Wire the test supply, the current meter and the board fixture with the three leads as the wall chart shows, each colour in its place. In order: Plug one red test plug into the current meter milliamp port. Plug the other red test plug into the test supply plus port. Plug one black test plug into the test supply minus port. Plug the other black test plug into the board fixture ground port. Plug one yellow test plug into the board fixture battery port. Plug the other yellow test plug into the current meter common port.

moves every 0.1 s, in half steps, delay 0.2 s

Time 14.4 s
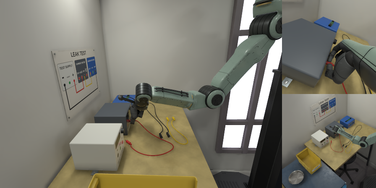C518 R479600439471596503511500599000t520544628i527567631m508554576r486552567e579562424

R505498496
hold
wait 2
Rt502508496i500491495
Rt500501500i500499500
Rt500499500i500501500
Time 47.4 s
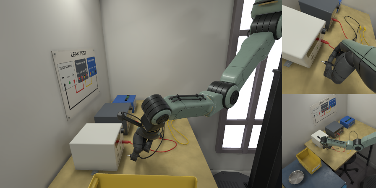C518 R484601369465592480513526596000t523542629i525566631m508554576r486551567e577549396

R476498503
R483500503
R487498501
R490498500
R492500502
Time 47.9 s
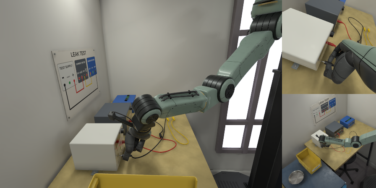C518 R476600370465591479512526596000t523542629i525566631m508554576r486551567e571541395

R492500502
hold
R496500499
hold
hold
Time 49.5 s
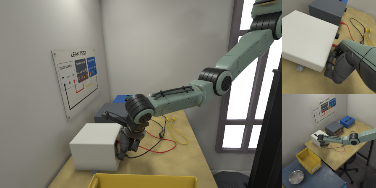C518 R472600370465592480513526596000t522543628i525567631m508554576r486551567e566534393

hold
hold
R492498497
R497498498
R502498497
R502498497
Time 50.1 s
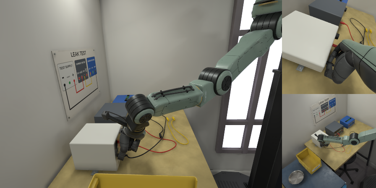C518 R472600370465591480513526596000t522543628i525567631m508554576r486552567e567534393

R502498497
hold
hold
Rt501512494i503487493
R499498497t500504498i501495498
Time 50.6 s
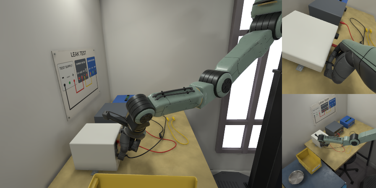C518 R472600370465591479512526596000t523543629i525566631m508554576r486552567e567536394

R499498497t500499500i499500500
R499496497i496500499
R507496497t500499500i499500499
R514494497t500498500i500500499
R525488502503494499500t500496500i500502499
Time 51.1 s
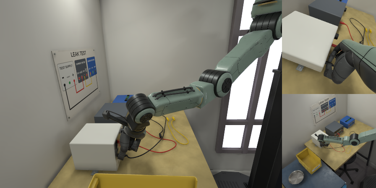C518 R473600370465591479512526596000t523542629i525568632m508554576r486552567e568536394

R530482509504486501500t500493500i499508498m500499504r500498503
R534480514503484502500t499493500i498510498m500500507r500497507
R536482522502480501500t500496500i499507499m500500507r500497508
R537486527504474501500m499500507r500498508
R537488530504472501500t500501500i500500501m499499506r500500506
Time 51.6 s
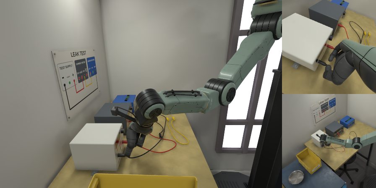C518 R479596371466592478504525597010t523536628i524575630m509553580r487550570e575548397

R539488536504468501500m500499505r500500504
R540490544506462502500m500499503
R543490551508458503500i500499500
R542492555508454503500m500500501
R543496558507452504500
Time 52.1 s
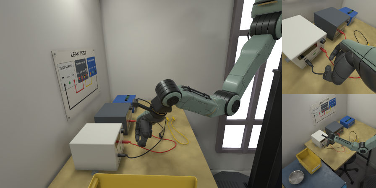C518 R492592382473592472471520594011t522536628i523578631m508552589r487548579e592567409

R542500560507450504500
R542500560505448506500
R539502560505448506500
R538506562504450508500
R537508564503450507500
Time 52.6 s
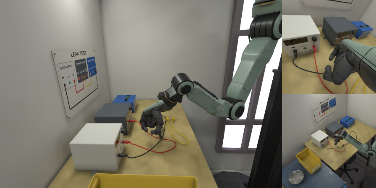C518 R503591398484593468430512570011t522536629i523577631m508552589r487548580e609579425

R536510565503450507500
R534516567502452508500
R531524565502452508500
R524536560502454508500
R518544548500462507500
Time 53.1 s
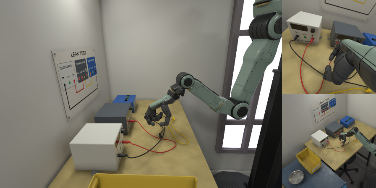C518 R513594414493593465406505534011t522536629i523577631m508552589r487548580e621584435

R505540525499476504500
R496528507499486502500
R496514499
hold
hold
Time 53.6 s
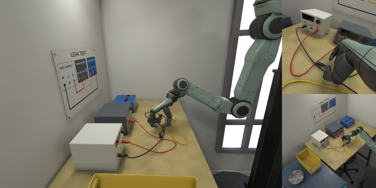C518 R516603424499593463400500504011t522536629i523577631m508552589r487548580e626585440

hold
R498500492500510500500t500499500i500501500
R497504483500518500500
R499508477501526498500
R498512474500532500500
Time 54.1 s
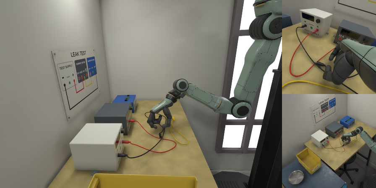C518 R516604423498593463400500506011t522536629i523578631m508552589r487548580e627585439

R499516477502530501500
R498520484502524501500
R498520492500514500500
R498514499
R494508501
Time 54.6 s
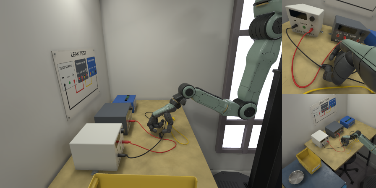C518 R515608417489593466405500532012t522535629i523578631m508553589r487548580e632586437

R490504500
R488502499
R489502498
R491504499
R493506500
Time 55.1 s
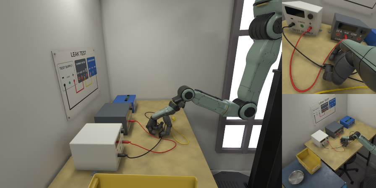C518 R513610417488593466406500533012t522535629i523578631m508553589r487548580e630586437

R496506499
R497508498
hold
hold
hold
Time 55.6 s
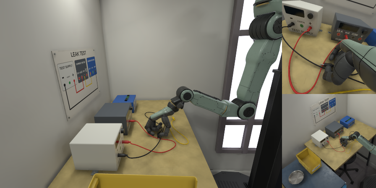C518 R511611417488593466406500533012t522535628i523578631m508553589r487548580e630585436

Rt500499502
Rt499499501i500497500
Rt500499501i501495500
Ri501495500
Ri501495500
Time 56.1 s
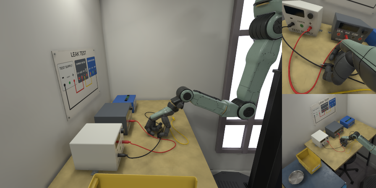C518 R511611417488593466406500533012t522534628i523578631m508553589r487548580e630585436

Ri500495500
Ri500495500
Ri500495500
Ri501495500
R498506499i501495500
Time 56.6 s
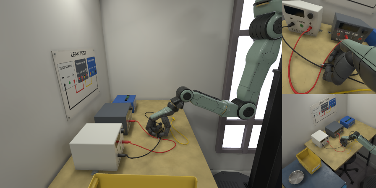C518 R511611417488593466406500533008t522534628i524570631m508553589r487548580e630585436

Ri501495500
Ri501495499
Ri501495499
Rt500505499i500496497m500500499r500500499
Rt501512496i502491494m500500496r500500497
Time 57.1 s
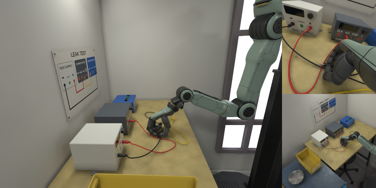C518 R511611417488593466406500533005t522534628i526563631m508553589r487548580e630585436

Rt502518493i503486490r500500496
Rt501517493i504484489m500500496
R498504499t501517493i504483489m500500496r500500497
R498498499i504483488m500500496r500500497
R498488499t501517492i504482488m500500496r500500497
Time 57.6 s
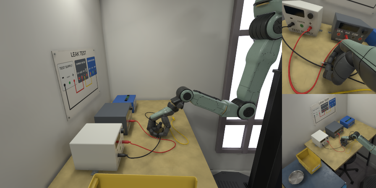C518 R511611417488593466406500533000t524538628i525562631m508553585r487548576e630585436

R498478499t501518491i504482487m500500496r500501497
R500474500t500515493i503485489m500500496r500501497
R502480501t500511495i503488492m500500497r500501497
R502488501t500509496i502490493m500500497r500501497
R500494500m500501497r500501497
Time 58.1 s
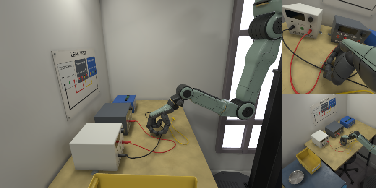C518 R511607417488593466406500533000t524538629i525562632m508553579r487549571e628585436

Rr500501498
hold
hold
R500490514500506500500
R500478532500512500500
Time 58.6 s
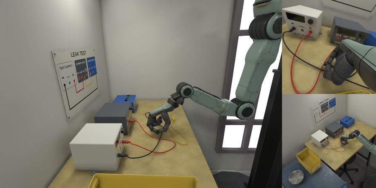C518 R511605417488593466406500533001t523538629i525562632m508554575r487551568e628585436

R500474560500520500500
R499478587500528500500
R500482597501534498500t500510496r500501500
R499486598503536499500t500512495i503488492
R497490597503538499500t500513494i503486491
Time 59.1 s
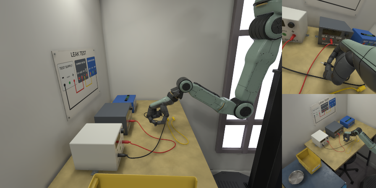C518 R511600432482593468413500550001t523538629i525562632m508554575r487551568e627585438

R497492597503540499500t500515493i503485489
R496492594504542498500t501517492i504483488
R496494594502542497500t501518491i504482487
R496496594501542498500
R495498593503542499500
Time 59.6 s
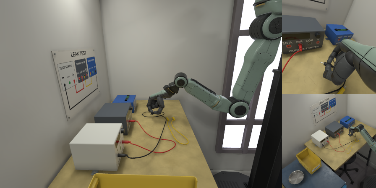C518 R510597459473594478438500578001t523538629i525562632m508554575r487552568e624584440

R494498595504542498500
R492498594502540497500
R489500594501540498500
R488502596503540499500
R488504596504538498500
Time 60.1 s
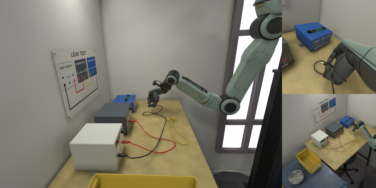C518 R507596489467594491476501597001t523538629i525562632m508554575r487552568e612581446

R484504595501536498500
R477508591501534498500
R474512581501530498500
R475514555503520499500
R478512529503510499500
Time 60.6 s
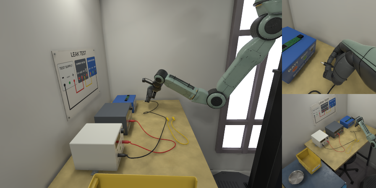C518 R502598513468595501506501600001t523538629i525562632m508554575r487552568e601576453

R487506508
R494500501502502501500
R498500499t501517492i504484488
Rt500512494i503487491r500501499
Rt499509496i502490493
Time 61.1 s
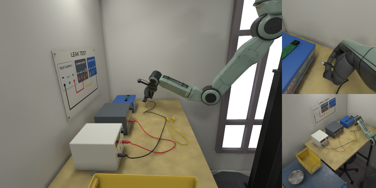C518 R499600519468595504514500599001t523538629i525562632m508554575r487552568e594572456

R496498499
R485498504500498500500
R476500508501498503500t500509496r500499500
R470500509501498503500
R471500507
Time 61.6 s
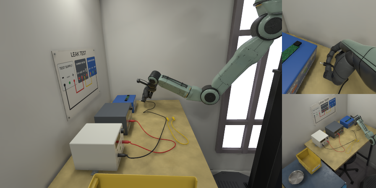C518 R496600519467594504513500599001t522538629i529562632m508554575r486553567e593571457

R478498504500498500500t501510495
R486500500
R487498501t502510495
R489500502501500503500
R490500500
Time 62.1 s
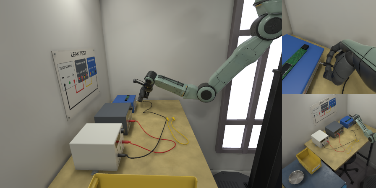C518 R490600520467594504512500599001t522537630i529562632m508554575r487552567e588567458

R490500500t504512495i499488492
Rt505514494i499487491
Rt506515493i501485490
Rt505517492i503484489
Rt506519491i504483488
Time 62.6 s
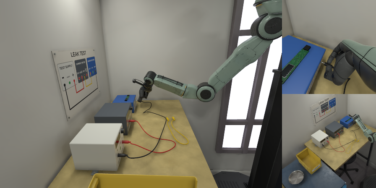C518 R489600520466594504512500599001t521538629i525562632m508554575r487552567e587567458

Ri504483487
hold
R497500501
R502500501
R507500500
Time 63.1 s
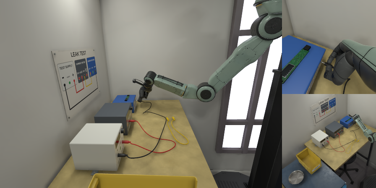C518 R489600520466594504512500599000t521538629i525562632m508554575r487552567e587567458

R514500500
R518500498t503514493i503486490
R514500497t503510496i502489493r500501500
R507500500t503509496i502491494
hold
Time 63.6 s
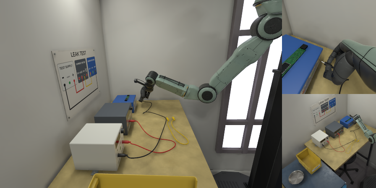C518 R492600520466594504512500599000t523538629i525562632m508554575r487552567e590568458

Ri501490493
hold
hold
R500498500499498497500i502491494r500499500
R496498499500494490500
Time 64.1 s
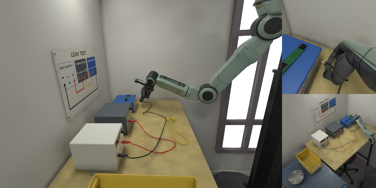C518 R492600520466594504512500599001t523538629i525562632m508554575r486553567e590569458

R493498500498492484500
R488496499498490484500
R486496500499492487500
R487498501498496492500
R490500500499498497500
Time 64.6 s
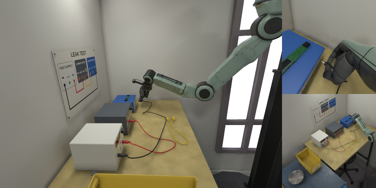C518 R491600520476597501505500600001t523538629i525562632m508554575r487552567e586566459

R492498502
R493498500
hold
R496500499i502490493
Rt502512494i502488492
